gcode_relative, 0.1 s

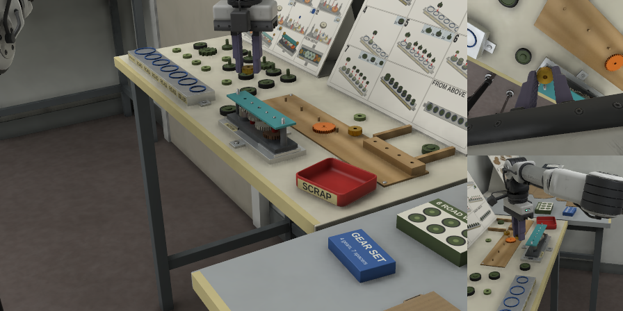R 689 169 103, 0 -1 -100, 90 -44 1, 23. Camera 478 -1053 508, 13 89 -43, 98 -17 -6

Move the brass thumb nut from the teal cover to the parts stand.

G91 G1 X5.8 Y7.0 Z-0.7 A0.2 B0.1 C-11.1 S14.7
